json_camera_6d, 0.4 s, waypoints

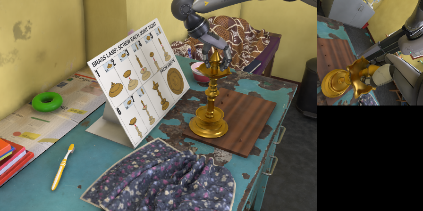R 168 -121 1072, 2 84 55, 99 5 -10, 26, tips 12 20 104, 17 59 105, 4 58 106, -10 59 102. Base. Camera 734, 1 -83 -55
{"arm": {"position": [0.168, -0.121, 1.072], "rotation": [0.111, -0.546, 0.830, 0.994, 0.048, -0.102], "gripper": 0.026, "thumb": [0.012, 0.020, 0.104], "index": [0.017, 0.059, 0.105], "middle": [0.004, 0.058, 0.106], "ring": [-0.010, 0.059, 0.102]}, "base": [0.000, 0.000, 0.000]}

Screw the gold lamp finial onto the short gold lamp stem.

{"arm": {"position": [0.165, -0.123, 1.072], "rotation": [-0.813, -0.331, 0.480, 0.583, -0.461, 0.669], "gripper": 0.026, "thumb": [0.012, 0.020, 0.104], "index": [0.017, 0.059, 0.105], "middle": [0.004, 0.058, 0.106], "ring": [-0.010, 0.059, 0.102]}, "base": [0.000, 0.000, 0.000]}
